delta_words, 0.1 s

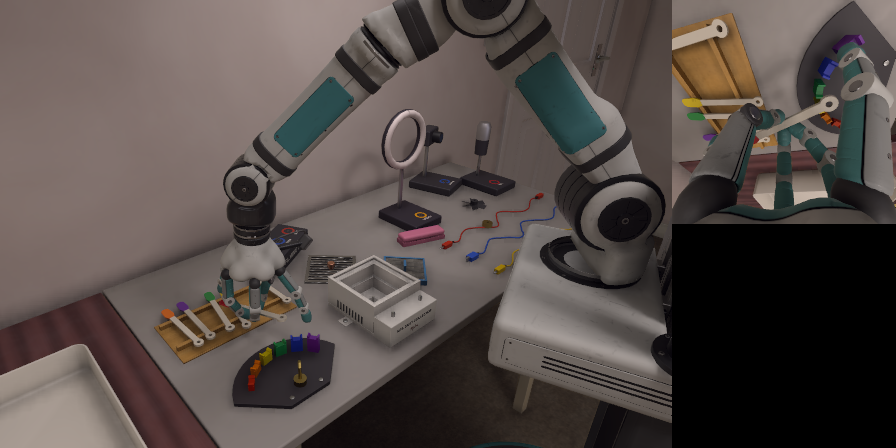R -145 530 689, -6 100 0, -41 -2 -91, 8, tips 0 -12 145, 89 -29 145, 6 10 145, -7 10 145, -89 -29 145. Base. Camera 611, 0 46 89, 100 0 0

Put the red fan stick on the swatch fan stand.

R right 6 up 1 near 25 ccw 9 close 8t500513492i500500500m494491493r506490493l500500500
